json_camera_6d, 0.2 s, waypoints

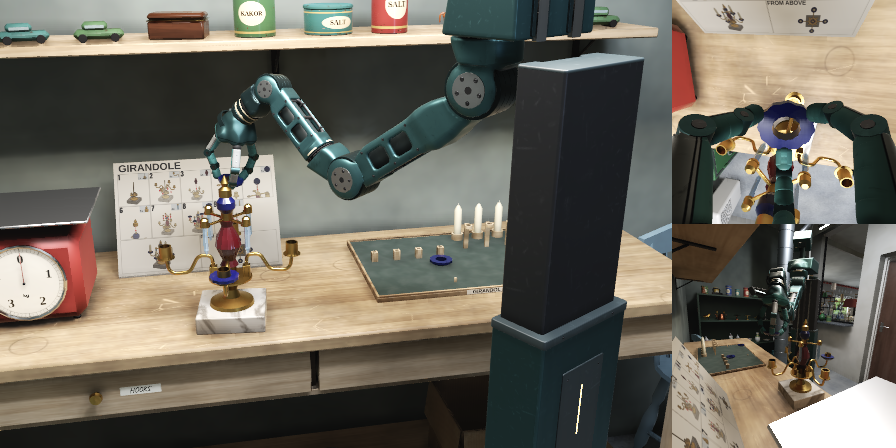R -244 -109 1695, -19 87 45, 94 30 -19, 49, tips 0 -32 152, 29 17 152, -29 17 152. Base. Camera 761, -1 -94 -34
{"arm": {"position": [-0.244, -0.109, 1.695], "rotation": [0.301, -0.389, 0.871, 0.935, 0.299, -0.190], "gripper": 0.049, "thumb": [0.000, -0.032, 0.152], "index": [0.029, 0.017, 0.152], "middle": [-0.029, 0.017, 0.152]}, "base": [0.000, 0.000, 0.000]}

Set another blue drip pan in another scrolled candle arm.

{"arm": {"position": [-0.246, -0.080, 1.705], "rotation": [0.296, -0.336, 0.894, 0.954, 0.151, -0.260], "gripper": 0.034, "thumb": [0.000, -0.018, 0.148], "index": [0.011, 0.006, 0.145], "middle": [-0.012, 0.012, 0.146]}, "base": [0.000, 0.000, 0.000]}
